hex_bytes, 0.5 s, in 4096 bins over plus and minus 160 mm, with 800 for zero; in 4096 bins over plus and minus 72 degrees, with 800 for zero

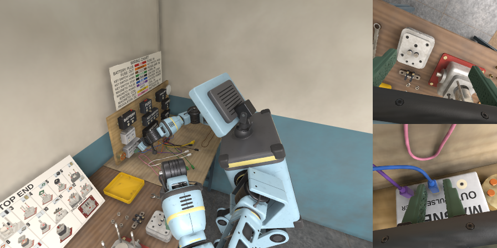R -302 820 991, -62 74 24, -37 -1 -93, 26. L -25 642 427, 0 100 0, -20 0 -98, 110. Base. Camera 870, 2 52 85, 100 -4 0

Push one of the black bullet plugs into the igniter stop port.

7BA8056AC80C8DD7F9C3F800800800800800800000800800800
